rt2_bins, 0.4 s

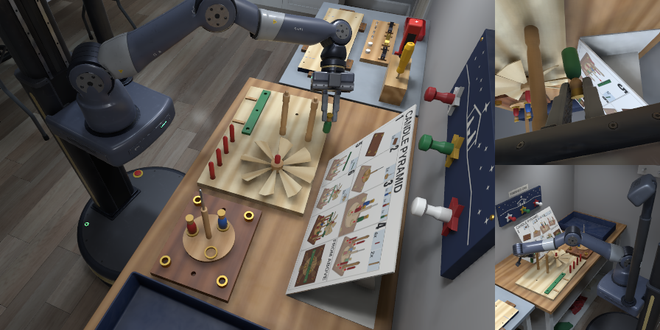R 639 275 121, 32 -64 -70, 89 45 0, 17. Base. Camera 811 -456 774, -33 55 -77, 86 51 0

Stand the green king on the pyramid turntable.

0 140 105 149 127 128 115 235 128 128 128
